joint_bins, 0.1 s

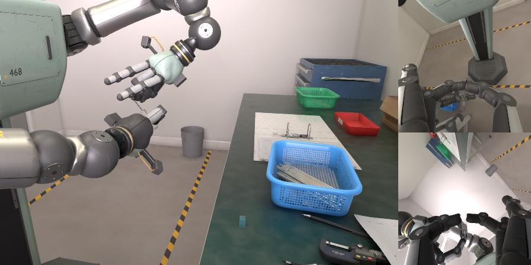R joints 64 63 -90 122 -3 26 -76, 444 -9 188, 6 100 -7, -67 -1 -75, 6, tips 0 -14 129, 23 77 145, 0 9 130, -23 80 145. L joints 115 20 -111 94 -65 71 70, 387 10 242, -70 -29 -65, 1 91 -41, 0, tips 0 10 129, 23 -92 138, 0 -4 130, -23 -92 138. Torso joints 629. Camera 675 -624 387, -18 93 -32, 98 19 1

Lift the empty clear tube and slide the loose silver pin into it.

128 128 128 128 128 128 128 0 128 128 128 128 128 128 128 128 128 128 128 128 128 125 125 124 129 129 125 0 128 128 128 128 128 128 128 128 128 128 128 128 128
